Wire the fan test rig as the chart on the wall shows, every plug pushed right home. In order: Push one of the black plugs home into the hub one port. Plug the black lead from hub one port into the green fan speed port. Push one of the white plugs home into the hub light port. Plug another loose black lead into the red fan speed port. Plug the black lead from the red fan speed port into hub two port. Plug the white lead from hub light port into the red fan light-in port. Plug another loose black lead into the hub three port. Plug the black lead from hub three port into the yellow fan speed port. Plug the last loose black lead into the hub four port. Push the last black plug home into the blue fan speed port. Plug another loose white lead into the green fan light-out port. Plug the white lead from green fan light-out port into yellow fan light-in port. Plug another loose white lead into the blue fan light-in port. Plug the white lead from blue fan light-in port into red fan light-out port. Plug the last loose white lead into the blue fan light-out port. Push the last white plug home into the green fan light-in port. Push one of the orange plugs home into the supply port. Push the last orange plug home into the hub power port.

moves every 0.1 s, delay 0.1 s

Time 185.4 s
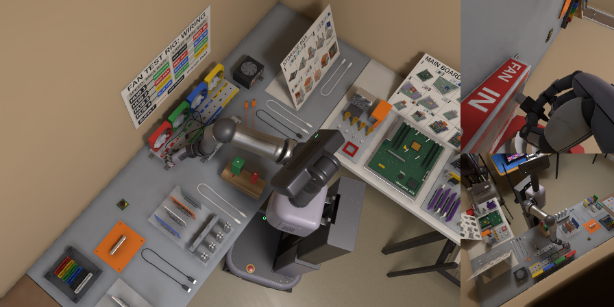C569 R448900406430552549441495419002t515530590i515553592m505538552r491537546e509805393

R501499499
R501498499
R500497499t504525480i509467469
R500496499t502519488i508467473m500501499r500500499
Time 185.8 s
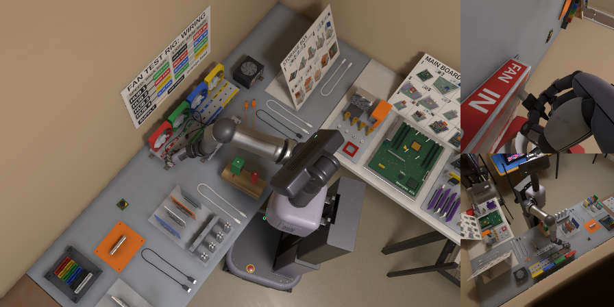C569 R448900406430552548441496419000t516534587i514555592m505538552r491537546e509805393

R500496499t501513495i508468476m500501498r500501498
R500495499t500509498i507470480
R501495499t500506498i506474484r500500499
R501496499t500512494i505477486m500500501r500500501
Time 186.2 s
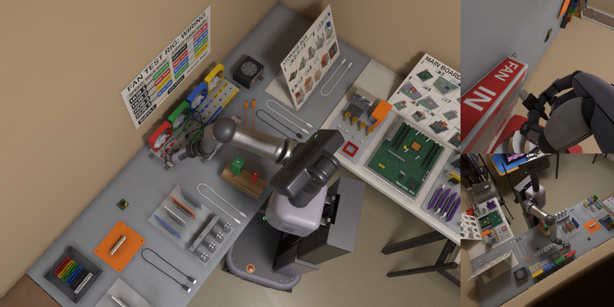C569 R448899406430552549441495419002t516531589i515552592m505539551r491537545e509804393

Rt502520488i504484489m500499501
Rt502523487i503487492r500500501
hold
hold
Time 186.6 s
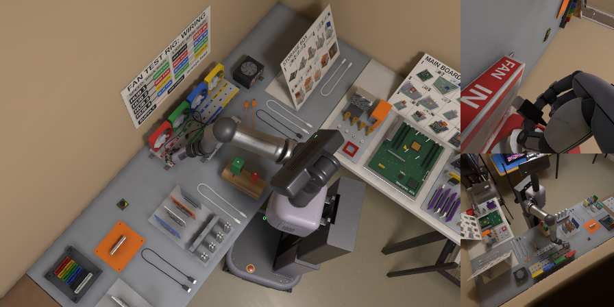C569 R448899406430552549441496419005t514524592i516546590m505538551r491537546e509803392

R499500498503503503500
R497501497505506506500
R495502496506508508500
R495502496506508508500
